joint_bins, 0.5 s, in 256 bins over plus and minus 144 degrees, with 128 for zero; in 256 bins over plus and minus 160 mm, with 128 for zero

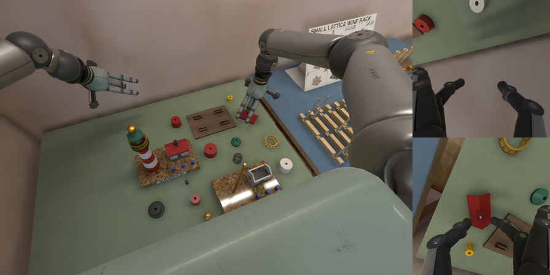R joints 82 43 -109 55 -68 13 -22, 597 -433 872, -4 6 -100, -58 81 8, 34, tips 0 -27 145, 23 101 131, 0 25 147, -23 102 129. L joints 90 29 -99 74 -49 -9 21, 763 115 1031, 51 -24 -83, 39 92 -2, 61, tips 0 40 145, 23 -98 133, 0 -39 147, -23 -96 135. Torso joints 821. Base. Head -21 57. Camera 122 -26 1534, 50 -19 -84, -36 -93 0

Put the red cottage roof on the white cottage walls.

125 126 128 125 130 128 127 47 128 133 127 128 127 129 128 121 126 128 128 128 128 128 128 128 128 128 128 123 128 128 128 128 128 128 128 128 128 128 128 128 128 128 128 128 128 128
